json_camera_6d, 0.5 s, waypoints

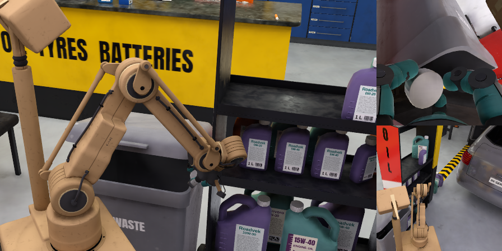R 25 185 1505, -54 50 68, -84 -40 -37, 44, tips 0 -41 119, 15 8 110, -35 20 119. Camera 1732, 3 -89 -46
{"arm": {"position": [0.025, 0.185, 1.505], "rotation": [-0.091, 0.769, -0.633, -0.838, -0.403, -0.369], "gripper": 0.044, "thumb": [0.000, -0.041, 0.119], "index": [0.015, 0.008, 0.110], "middle": [-0.035, 0.020, 0.119]}}

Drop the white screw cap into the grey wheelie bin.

{"arm": {"position": [-0.006, 0.140, 1.524], "rotation": [-0.299, 0.846, -0.441, -0.707, -0.507, -0.492], "gripper": 0.029, "thumb": [0.000, -0.022, 0.111], "index": [0.015, 0.009, 0.110], "middle": [-0.010, 0.006, 0.104]}}
